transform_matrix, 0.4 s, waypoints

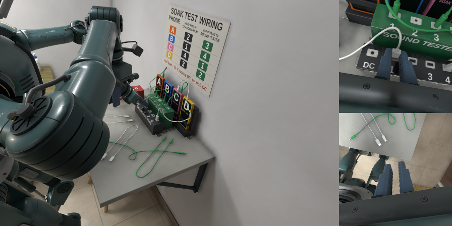R 331 -217 312, 6 3 -100, 44 -90 0, 13. L 579 73 88, 77 1 -64, 1 -100 0, 15. Base. Camera 192 -689 606, 49 68 -55, 85 -51 14
right matrix: 0.895 0.442 0.063 0.331 0.441 -0.897 0.030 -0.217 0.070 0.001 -0.998 0.312; gripper: 0.013
left matrix: 0.636 0.006 0.772 0.579 0.004 -1.000 0.005 0.073 0.772 -0.001 -0.636 0.088; gripper: 0.015
base: 0.000 0.000 0.000

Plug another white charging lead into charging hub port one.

right matrix: 0.895 0.440 0.066 0.332 0.439 -0.898 0.032 -0.217 0.074 0.000 -0.997 0.313
left matrix: 0.649 0.006 0.761 0.579 0.006 -1.000 0.003 0.073 0.761 0.002 -0.649 0.080; gripper: 0.000
